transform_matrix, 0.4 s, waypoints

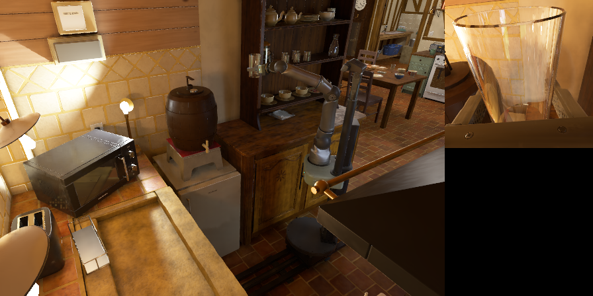R 544 11 613, 80 -57 -20, -58 -81 -1, 74. Base. Camera 316 1902 1062, 20 -85 -48, -97 -22 -1
matrix: 0.159 -0.584 0.796 0.544 -0.125 -0.812 -0.571 0.011 0.979 -0.008 -0.202 0.613; gripper: 0.074
base: 0.000 0.000 0.000

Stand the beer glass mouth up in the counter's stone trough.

matrix: 0.158 -0.583 0.797 0.543 -0.123 -0.813 -0.570 0.012 0.980 -0.008 -0.200 0.614; gripper: 0.065
base: 0.095 0.089 0.167
